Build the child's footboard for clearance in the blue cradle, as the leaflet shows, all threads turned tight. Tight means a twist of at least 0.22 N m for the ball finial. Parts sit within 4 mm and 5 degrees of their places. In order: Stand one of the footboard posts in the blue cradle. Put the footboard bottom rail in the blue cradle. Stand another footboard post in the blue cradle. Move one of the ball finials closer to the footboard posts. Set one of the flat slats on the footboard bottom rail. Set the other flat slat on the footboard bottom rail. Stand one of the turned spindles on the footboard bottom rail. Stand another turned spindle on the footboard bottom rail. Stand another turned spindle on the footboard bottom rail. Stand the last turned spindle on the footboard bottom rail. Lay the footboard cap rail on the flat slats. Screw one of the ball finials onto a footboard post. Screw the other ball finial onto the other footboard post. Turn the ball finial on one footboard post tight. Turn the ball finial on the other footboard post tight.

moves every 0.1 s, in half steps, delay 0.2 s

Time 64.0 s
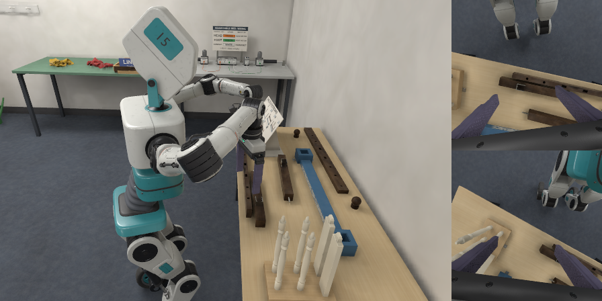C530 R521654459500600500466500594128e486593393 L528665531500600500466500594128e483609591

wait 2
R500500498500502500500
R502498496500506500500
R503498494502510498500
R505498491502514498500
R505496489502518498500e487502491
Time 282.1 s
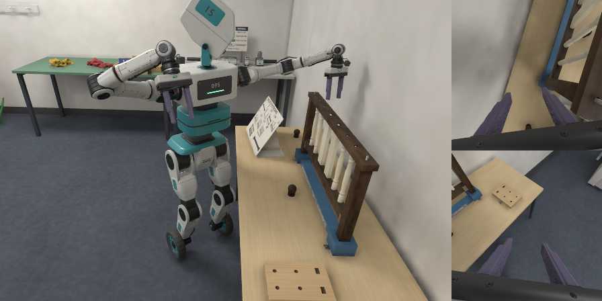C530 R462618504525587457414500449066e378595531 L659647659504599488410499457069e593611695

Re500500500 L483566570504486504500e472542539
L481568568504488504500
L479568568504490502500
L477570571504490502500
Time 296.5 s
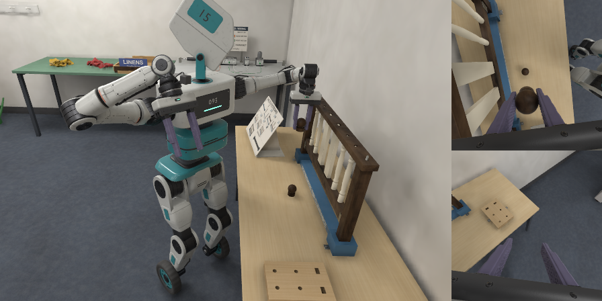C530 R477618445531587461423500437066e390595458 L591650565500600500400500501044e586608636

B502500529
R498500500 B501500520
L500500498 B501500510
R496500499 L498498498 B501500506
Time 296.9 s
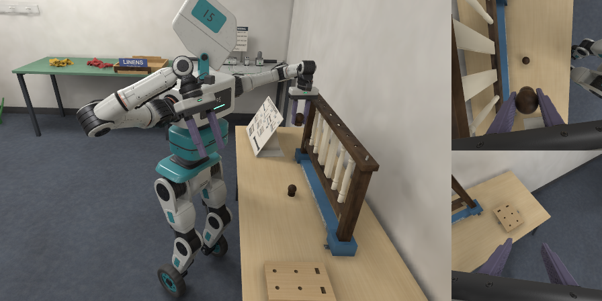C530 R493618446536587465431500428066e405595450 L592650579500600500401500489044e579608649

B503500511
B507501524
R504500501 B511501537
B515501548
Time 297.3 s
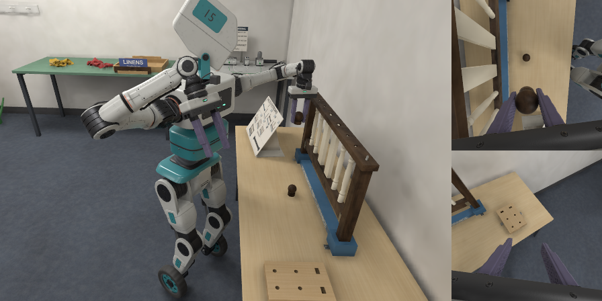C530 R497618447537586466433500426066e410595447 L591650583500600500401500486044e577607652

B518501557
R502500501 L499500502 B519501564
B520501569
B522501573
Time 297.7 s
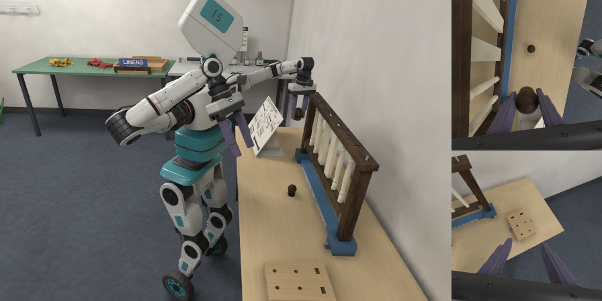C530 R520618450542586472444500417066e433595438 L594650597500600500404500472044e570607664

B522501574
B522501572
R500500500 B521502568
B519502563
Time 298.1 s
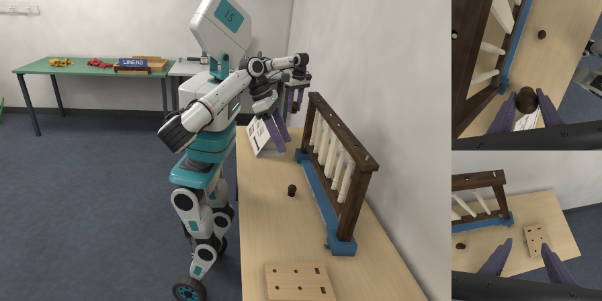C530 R554618460547587482464500407066e472595429 L593650621500600500413500451044e555608680

B516501555
B513500546
B510500535
R497500497 L501500499 B507500523
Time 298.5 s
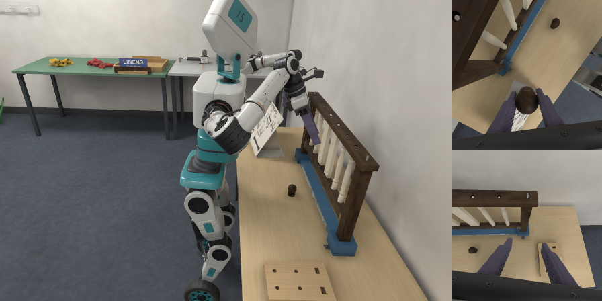C530 R582618476549587491483500401066e508595429 L589650641500600500424500435044e539608692

L501500499 B503500510
hold
hold
hold
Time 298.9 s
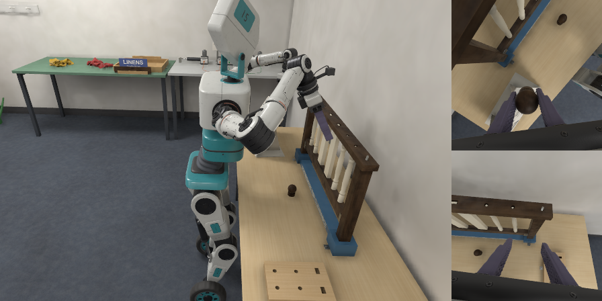C530 R592619483550587495491500400066e521595431 L586651648500600500429500429044e532608695

R500500500
hold
hold
E495500
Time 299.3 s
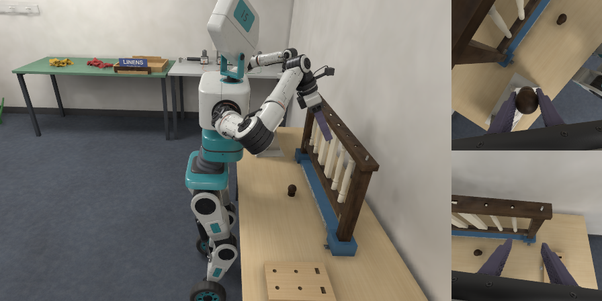C530 R591618482550587495491500400066e521595431 L586650648500600500429500430044e533607695

E475500
E444500
E411500
E386500
E373500
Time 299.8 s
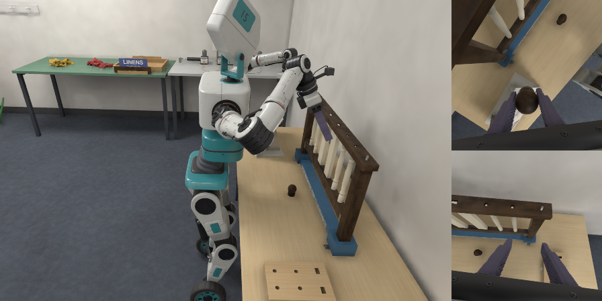C530 R591618482550587495491500400066e521595431 L586650648500600500429500430044e533607695

E377500
E396500
E428500
hold
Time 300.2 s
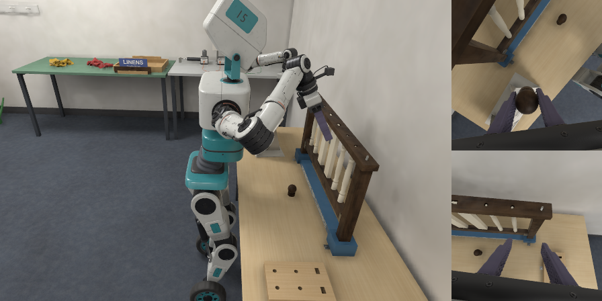C530 R591618482550587495491500400066e521595431 L586650648500600500429500430044e533607695

hold
hold
hold
hold
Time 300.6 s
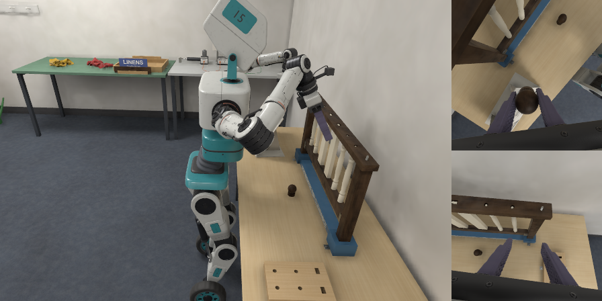C530 R591618482550587495491500400066e521595431 L586650648500600500429500430044e533607695

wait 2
L506494498
L516484498
L532470495
L546458493498500498500
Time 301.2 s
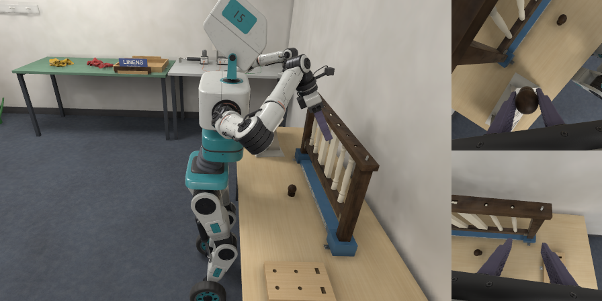C530 R591618482550586495491500400066e521595431 L587649648500600500429500430044e533607694

L554452493
L556448495e537458469
L556446497500500500500e531444465
L558444499e529442461
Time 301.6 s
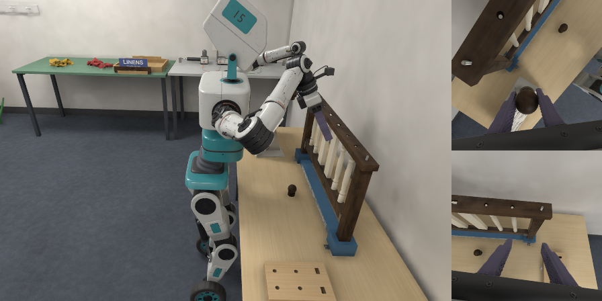C530 R591618482550586495491500400066e521595431 L597640646500600499429499430044e541603690

L564446502500502498500e529438455
L570448504e529436447
L570460506502500498500e535442439
L570474506e535456437
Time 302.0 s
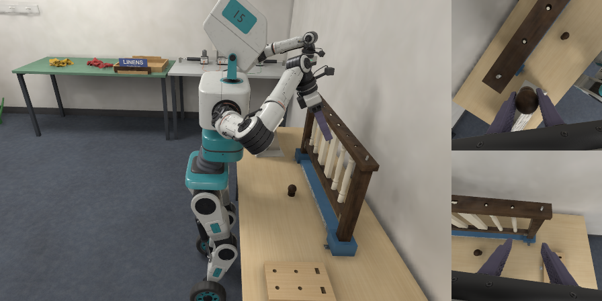C530 R591618482550586495491500400066e521595431 L611628646499600498428498430044e548590681

L562492507504500498500e535478445
L550508505
L530518503502502500500
L514520502
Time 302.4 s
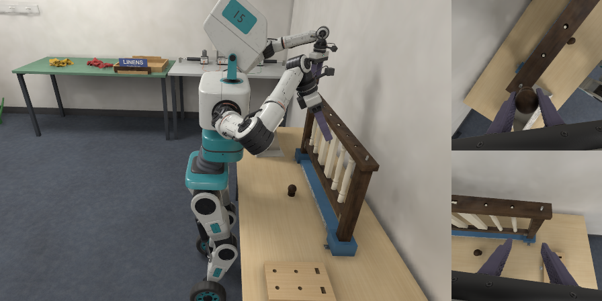C530 R591618482550587495491500400066e521595431 L625623647499600500429499430044e556581667

L506514502
L500506502
L500504500
hold
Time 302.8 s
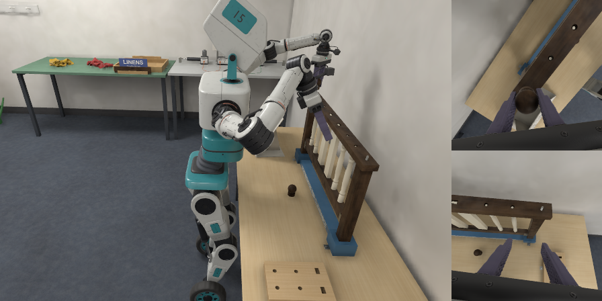C530 R591618482550587495491500400066e521595431 L628626648499600500428500431044e559582664

hold
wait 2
L500504500
L500508500
L500510500
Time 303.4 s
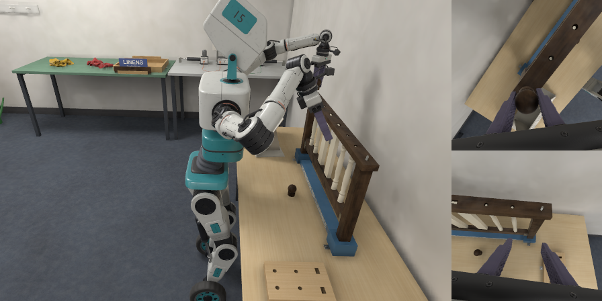C530 R591618482550587495491500400066e521595431 L628627648499600500428500431044e559583665

L500510500
L500508500
L500506500
L500506500
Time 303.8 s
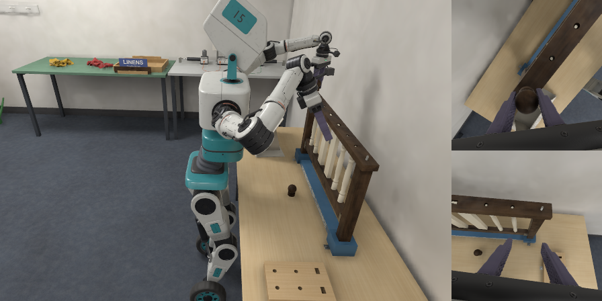C530 R591618482550587495491500400066e521595431 L628629648499600500428500431044e559583665

L500508500
L500508500
L500506500
L500506500
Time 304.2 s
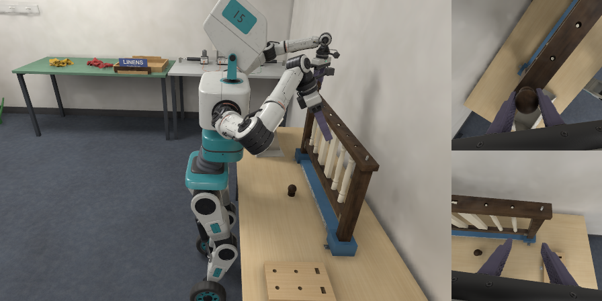C530 R591618482550587495491500400066e521595431 L628631648499600500428500431044e559584666

L500508500
L500508500
L500506500
L500500500
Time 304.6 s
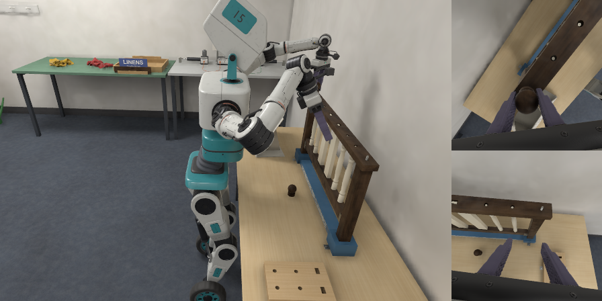C530 R591618482550587495491500400066e521595431 L628632648499600500428500431044e559585667

hold
hold
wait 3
R500510508500500500503
R500522516
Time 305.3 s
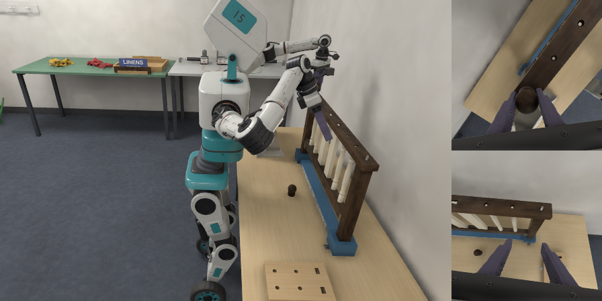C530 R591618482550587495491500400066e521595431 L628632648500600500428500431044e559585667

R501540530
R499556544498502502500
R499566552
R499572558498500502500
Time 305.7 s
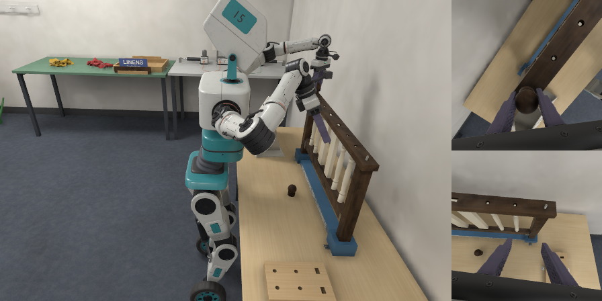C530 R591623486550587495491500400069e522596431 L628632648500600500428500431044e559585667

R497578560500500504500e545486523
R497582562500502506500e553482529
R497580560500500506500e561486539
R497576560500500506500e565490540
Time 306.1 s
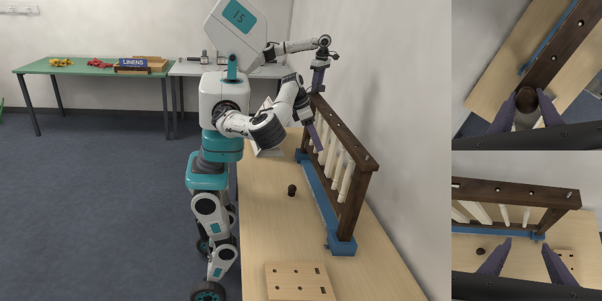C530 R591640499548588493489498401069e531593435 L628632648500600500428500431044e559585667

R497574558500500508500e567496544
R497574554500498510500e563502547
R497574554502498512500
R495574556502500514500
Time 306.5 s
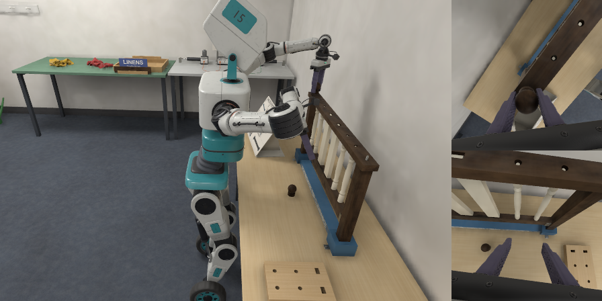C530 R591657512543590492489496401069e546590445 L628632648500600500428500431044e559585667

R497576558502498516500
R497576558502496516500
R497576556502498516500e549530553
R499576556504496516500
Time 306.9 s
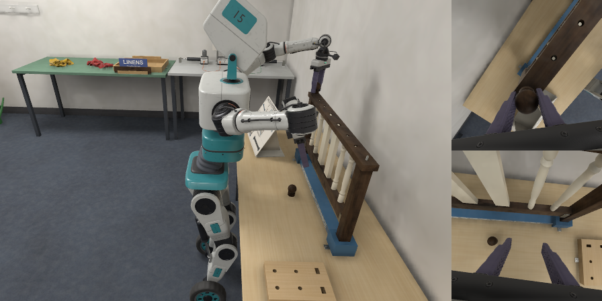C530 R590674525533594492490496401069e560594457 L628632648500600500428500431044e559585667

R503574556504496516500
R503572554504496516500
R503568554504496516500
R505568554504496514500
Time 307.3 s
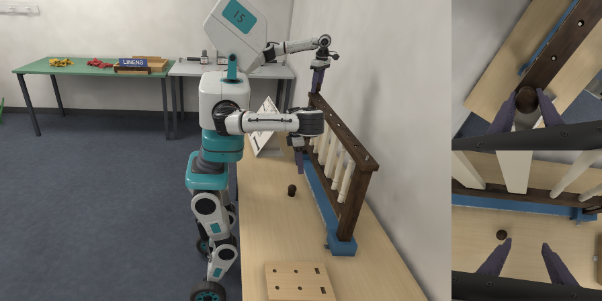C530 R590691537520598495493496400069e571603470 L628632648500600500428500431044e559585667

R507572552504496514500
R507574552504496514500e517548552
R507572548504496510500
R507568538504498508500
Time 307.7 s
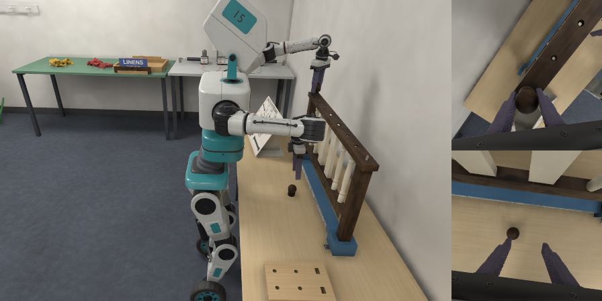C530 R591707549508600497496498400069e577614481 L628632648500600500428500431044e559585667

R505556524502498506500
R504542514
R502526506
R500512500
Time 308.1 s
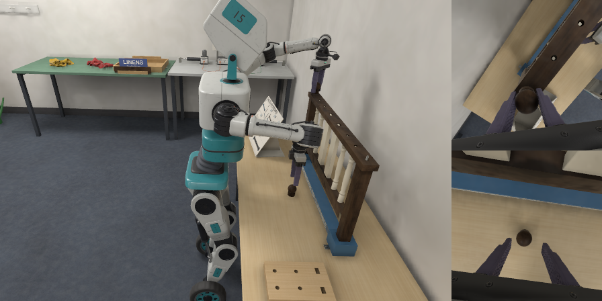C530 R592722558500600499498499400069e579624491 L628632648499600500428500431044e559585667

R500504500
hold
hold
R500506500
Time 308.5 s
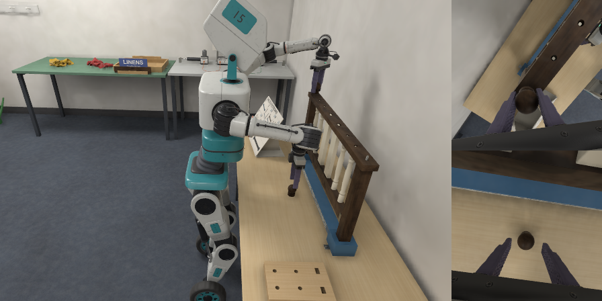C530 R593726559501600499498499400069e578627492 L628632648500600500428500431044e559585667

R498516500502500502500
R496530500
R498544500
R498552502
R500554500
